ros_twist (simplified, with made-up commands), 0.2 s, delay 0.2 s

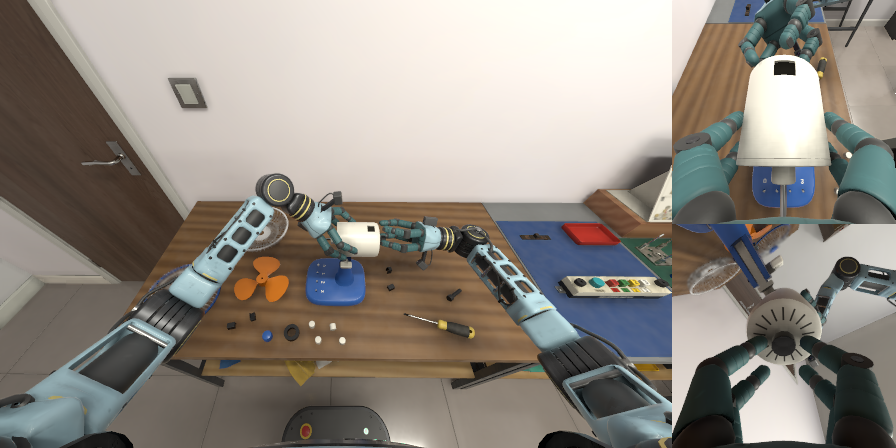R 508 -127 244, 7 99 8, -87 2 50, 33, tips 19 -25 131, 19 25 131, -19 25 131, -19 -24 131. L 500 -30 233, -1 -71 -71, -100 2 -1, 77, tips 19 46 130, 19 -47 131, -19 -48 131, -19 48 131. Base. Head 0 47. Camera 133 -1 681, 68 0 -73, 0 -100 0

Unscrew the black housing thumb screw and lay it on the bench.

right_twist: {linear: {x: 0.008, y: -0.001, z: -0.038}, angular: {x: 0.07, y: 2.19, z: 0.01}}
right_gripper: {position: 0.033}
right_thumb: {thumb_x: 0.000, thumb_y: 0.000, thumb_z: 0.000}
right_index: {index_x: 0.000, index_y: 0.000, index_z: 0.000}
right_middle: {middle_x: 0.000, middle_y: 0.000, middle_z: 0.000}
right_ring: {ring_x: 0.000, ring_y: 0.000, ring_z: 0.000}
left_twist: {linear: {x: 0.000, y: -0.002, z: 0.000}, angular: {x: 0.00, y: 0.00, z: 0.00}}
left_gripper: {position: 0.062}
left_thumb: {thumb_x: 0.000, thumb_y: 0.000, thumb_z: 0.000}
left_index: {index_x: 0.000, index_y: 0.000, index_z: 0.000}
left_middle: {middle_x: 0.000, middle_y: 0.000, middle_z: 0.000}
left_ring: {ring_x: 0.000, ring_y: 0.000, ring_z: 0.000}
cmd_vel: {linear: {x: 0.000, y: 0.000}, angular: {z: 0.00}}
head: {pan: 0.00, tilt: 0.00}
